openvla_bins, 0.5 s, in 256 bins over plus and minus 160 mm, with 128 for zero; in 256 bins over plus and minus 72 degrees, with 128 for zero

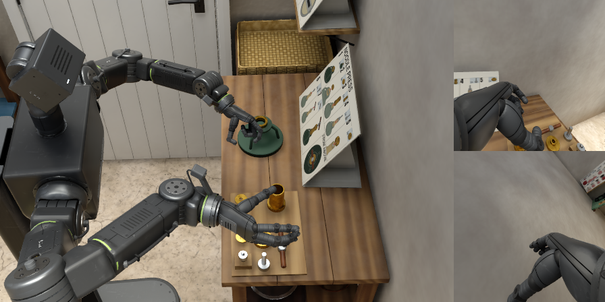R 102 109 1017, 94 -26 23, 35 69 -63, 81, tips 13 -10 103, 18 89 104, 3 90 105, -11 90 102, -24 88 86. L 53 -20 1569, 7 100 4, -99 7 14, 30, tips 13 -9 94, 13 -68 94, 6 -36 62, -8 -34 55, -18 -33 50. Base. Camera 1473, -4 -65 -76

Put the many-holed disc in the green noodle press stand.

128 128 128 128 128 128 255 128 128 128 128 128 128 128 128 128 128 128 128 128 128 128 125 198 173 159 143 137 101 128 130 126 128 125 127 127 128 128 128 128 128 128 128 128 128 128 128
